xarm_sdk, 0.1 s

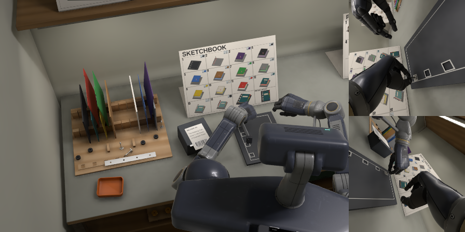R 668 8 97, 38 41 -83, 3 89 46, 9, tips 15 30 124, 15 64 126, 6 44 74, -10 40 66, -21 39 60. L 637 154 41, 36 34 -87, -68 73 1, 0, tips 15 -38 124, 16 -54 125, 6 -44 67, -10 -41 60, -21 -41 54. Base. Camera -486 124 1422, 61 18 -77, 23 -97 -4
right.set_servo_cartesian([667.9, 8.1, 96.8, 151.0, 19.0, 167.8])
right.set_gripper_position(81)
right.move_thumb(14.9, 29.6, 124.2)
right.move_index(15.2, 63.6, 125.5)
right.move_middle(6.4, 43.8, 74.1)
right.move_ring(-9.6, 40.0, 66.2)
right.move_little(-21.3, 39.3, 59.6)
left.set_servo_cartesian([637.5, 154.1, 41.4, 179.6, 29.4, -137.3])
left.set_gripper_position(0)
left.move_thumb(15.1, -37.5, 123.6)
left.move_index(16.4, -53.7, 125.2)
left.move_middle(6.4, -43.9, 66.8)
left.move_ring(-9.9, -41.2, 59.8)
left.move_little(-21.3, -40.7, 54.1)
base.move(0.0, 0.0, 0.0)

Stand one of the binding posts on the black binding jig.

right.move_thumb(14.9, 29.9, 124.2)
right.move_index(15.5, 63.7, 125.7)
right.move_middle(6.4, 43.7, 74.1)
right.move_ring(-9.6, 40.0, 65.8)
right.move_little(-21.1, 39.3, 59.7)
left.set_servo_cartesian([635.3, 155.7, 41.0, 183.5, 31.3, -135.3])
left.move_thumb(16.1, -43.5, 122.6)
left.move_index(17.4, -47.7, 123.2)
left.move_middle(6.4, -43.9, 65.8)
left.move_ring(-9.9, -42.2, 58.8)
left.move_little(-21.3, -40.7, 53.1)
base.move(-0.1, -0.2, 0.0)
